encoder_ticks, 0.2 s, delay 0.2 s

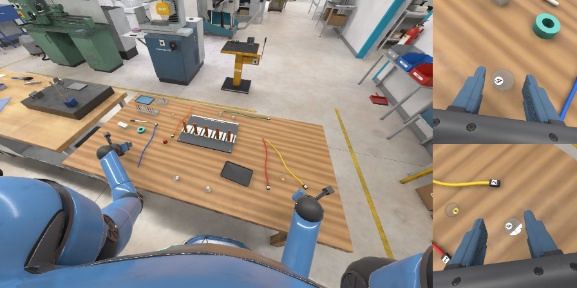R joints 14 -23 141 -18 -83 -155, 368 -357 108, 46 -43 -78, -68 -74 0, 52. L joints 47 26 70 23 -52 150, 581 656 47, 69 30 -66, 40 -92 0, 52. Torso joints 707. Base. Head 8 52. Camera 105 10 766, 62 8 -78, 14 -99 0
2207,1789,3656,1846,1100,286,52,2584,2339,2846,2306,1461,3750,52,707,0,0,2048,2137,2635

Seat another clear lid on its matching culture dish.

2207,1789,3656,1846,1100,286,52,2575,2376,2752,2317,1517,3731,52,707,0,0,2048,2137,2635
